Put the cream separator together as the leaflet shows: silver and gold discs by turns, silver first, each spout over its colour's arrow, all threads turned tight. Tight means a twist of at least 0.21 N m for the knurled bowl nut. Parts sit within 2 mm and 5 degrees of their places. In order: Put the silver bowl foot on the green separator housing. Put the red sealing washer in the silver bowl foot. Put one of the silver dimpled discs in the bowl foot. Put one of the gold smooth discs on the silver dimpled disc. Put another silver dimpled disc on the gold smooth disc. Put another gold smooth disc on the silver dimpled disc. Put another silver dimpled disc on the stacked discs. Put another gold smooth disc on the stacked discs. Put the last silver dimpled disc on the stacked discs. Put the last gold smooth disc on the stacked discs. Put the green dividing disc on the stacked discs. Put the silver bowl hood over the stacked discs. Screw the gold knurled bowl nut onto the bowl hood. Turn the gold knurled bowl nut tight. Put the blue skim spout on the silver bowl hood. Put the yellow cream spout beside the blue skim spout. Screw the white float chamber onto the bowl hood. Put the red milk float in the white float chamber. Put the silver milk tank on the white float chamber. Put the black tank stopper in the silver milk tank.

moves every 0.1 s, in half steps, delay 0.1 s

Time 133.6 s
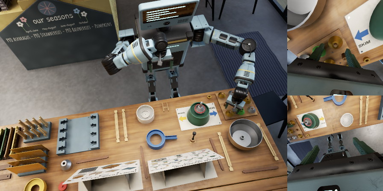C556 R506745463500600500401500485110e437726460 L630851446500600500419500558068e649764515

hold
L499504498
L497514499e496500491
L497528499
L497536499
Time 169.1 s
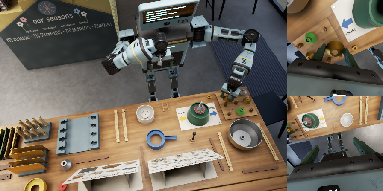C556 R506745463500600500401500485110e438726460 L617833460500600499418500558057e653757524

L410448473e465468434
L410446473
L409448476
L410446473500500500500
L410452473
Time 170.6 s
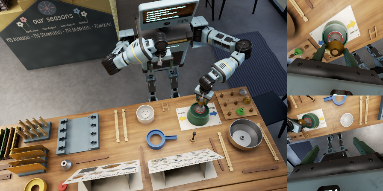C556 R506745463500600500401500485110e438726460 L573818447500600500418500558057e632748494

L499526498
L499524498
L500524500
L500528500
L500538500501500502500e496514495
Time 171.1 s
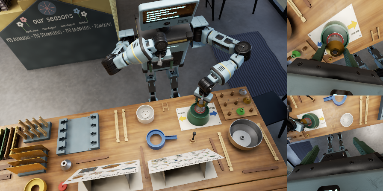C556 R506745463500600500401500485110e438726460 L573824446500600500418500558057e632751493

L500548500
L500544500
L500532500500500500510
L500514500
hold
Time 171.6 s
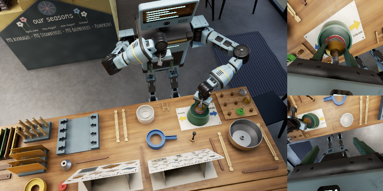C556 R506745463500600500401500485110e437726460 L573835446499600500418499558057e631756492

hold
hold
hold
L500484500
L500464500
L499440498
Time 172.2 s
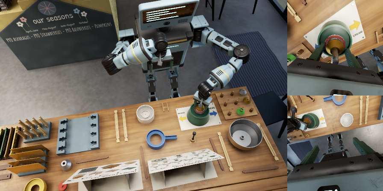C556 R506745463500600500401500485110e437726460 L573833446499600500418500558067e631755492

L504424500e507458512
L527426512
L552446525502496499500
L572484536502494499500
L585516540500492500500
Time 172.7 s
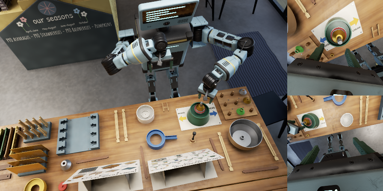C556 R506745463500600500401500485110e437726460 L582816451499600500417499556067e640748502

L591532544500492500500
L589532544500494500500e550516576
L586530543501494497500
L587528541499492498500
L588530543500492500500
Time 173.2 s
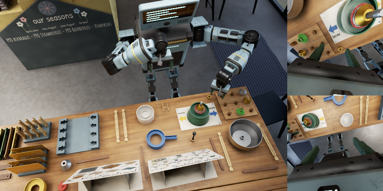C556 R506745463500600500401500485110e438726460 L607825463500600500413500550067e653753523

L589532544500492500500
L588532543502492499500
L588532543502494499500
L588530543499494498500
L588530543499492498500
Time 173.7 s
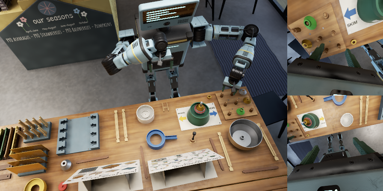C556 R506745463500600500401500485110e438726460 L628833475499600500411499545067e658759541

L590530542500492500500
L590532542500492500503
L588530543499492498500
L588530543501494497500
L579534538500494500500
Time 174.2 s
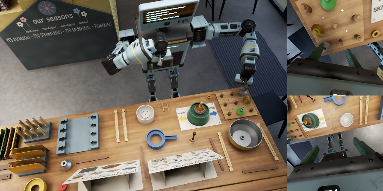C556 R506745463500600500401500485110e438726460 L655842488500600500407500538070e659763562

L566540532500494500500
L541538519
L516530506
L503518501
hold
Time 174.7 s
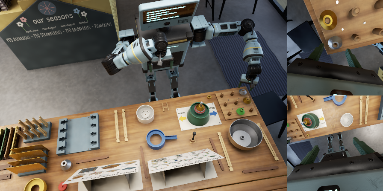C556 R506745463500600500401500485110e438726460 L665851493500600500407500536070e658764563

hold
hold
L497514499
L497530499500498500500
L500538500
L500540500
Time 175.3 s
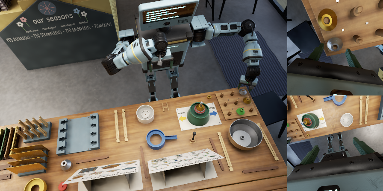C556 R506745463500600500401500485110e438726460 L664856493500600500406500535070e659764561

L500536500
L498530501
L499518503
hold
hold
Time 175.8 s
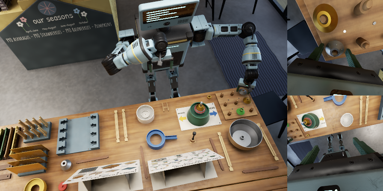C556 R506745463500600500401500485110e438726460 L664863493500600500406500535070e659765557

L500498500500500500484
hold
hold
hold
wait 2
L500484500
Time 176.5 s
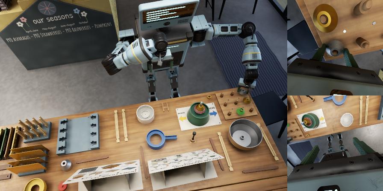C556 R506745463500600500401500485110e438726460 L664862493500600500406500535057e659765558

L497464497
L480444489
L462432482
L439438470
L422450462
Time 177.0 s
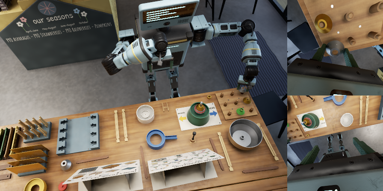C556 R506745463500600500401500485110e438726460 L656848489500600500406500535057e659764561

L412456457
L411458456e503488451
L412460457e499484442
L412458457e496480434
L410460458e492484431
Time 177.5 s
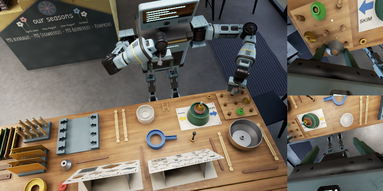C556 R506745463500600500401500485110e438726460 L635837478500600500406500535057e659762550

L412458457e489484429
L412460457e482480423
L412460457e480478424
L412458457e472476421
L413462459e468478420
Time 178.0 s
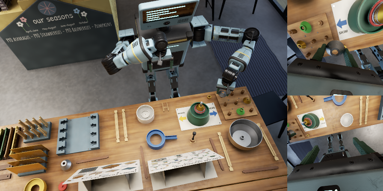C556 R506745463500600500401500485110e438727460 L608825465500600501406500535057e654755525

L413454455e462474423
L412460457e455474421
L410460458e446474421
L412464457e441476425
L415482459e442486431
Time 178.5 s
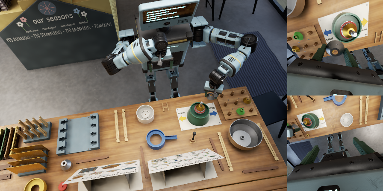C556 R506745463500600500401500485110e438726460 L586814454500600500406500535057e644749507

L425504463e446498441
L453520477
L480526489
L497520497
L500506500
